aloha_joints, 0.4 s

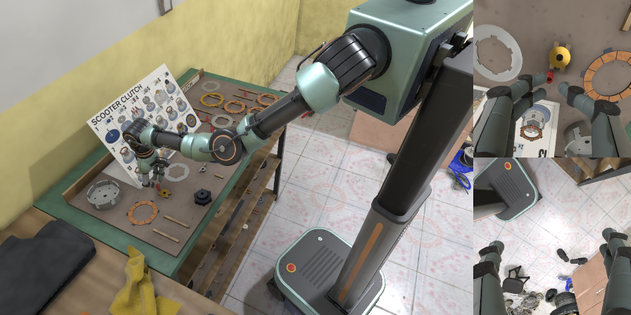R joints -21 20 136 20 -113 45, 286 -276 158, 0 0 -100, 87 -50 0, 126, tips 0 -75 146, 12 74 147, -12 74 147. L joints 30 31 48 30 -82 -83, 526 517 68, 3 -5 -100, -47 88 -5, 14, tips 0 16 145, 12 -15 147, -12 -15 147. Torso joints 891. Base. Camera -224 815 940, 52 -48 -71, -69 -73 -1
[0.524, 0.549, 0.836, 0.526, -1.436, -1.444, 0.11, 0.000, 0.016, 0.145, 0.012, -0.015, 0.147, -0.012, -0.015, 0.147, -0.368, 0.341, 2.376, 0.340, -1.964, 0.782, 1.00, 0.000, -0.075, 0.146, 0.012, 0.074, 0.147, -0.012, 0.074, 0.147, 0.891, 0.000, 0.000, 0.000]

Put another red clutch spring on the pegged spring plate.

[0.540, 0.537, 0.801, 0.514, -1.416, -1.453, 0.12, 0.000, 0.017, 0.145, 0.012, -0.016, 0.147, -0.012, -0.016, 0.147, -0.368, 0.341, 2.376, 0.341, -1.964, 0.783, 1.00, 0.000, -0.075, 0.146, 0.012, 0.074, 0.147, -0.012, 0.074, 0.147, 0.891, 0.000, 0.000, 0.000]
